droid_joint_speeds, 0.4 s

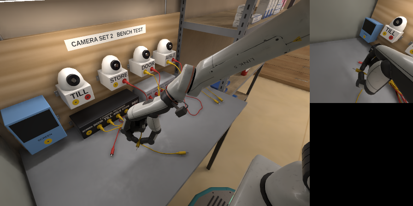R joints -8 3 131 61 35 -87, 515 208 890, -9 27 -96, 84 54 7, 0, tips 24 53 154, 26 78 156, 9 64 88, -15 62 79, -32 60 72. Torso joints 438. Base. Camera 240 401 1344, 55 -55 -63, -71 -71 0

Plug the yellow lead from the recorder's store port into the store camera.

[-0.19, -0.39, 0.26, 0.45, -0.77, 0.57, 1.00, 0.000, 0.000, 0.000, 0.000, 0.000, 0.000, 0.000, 0.000, 0.000, 0.000, 0.000, 0.000, 0.000, 0.000, 0.000, 0.000, 0.000, 0.000, 0.000]
